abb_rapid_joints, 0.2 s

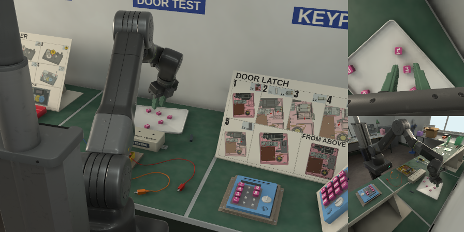R joints -8 64 48 19 55 -60, 780 96 830, 20 30 -93, 85 -53 1, 28. Torso joints 425. Base. Camera -589 -344 1562, 85 23 -48, 27 -96 1
MoveAbsJ [-7.7,63.7,48.2,19.3,55.1,-60.1], vmax, fine, tool0;
g_MoveTo 27.8;
Set_torso [425.1];
Set_base [0.0,0.0,0.0];

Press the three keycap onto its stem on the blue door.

MoveAbsJ [-7.2,64.2,47.8,20.9,55.5,-61.5], vmax, fine, tool0;
Set_base [-0.1,-0.1,0.0];
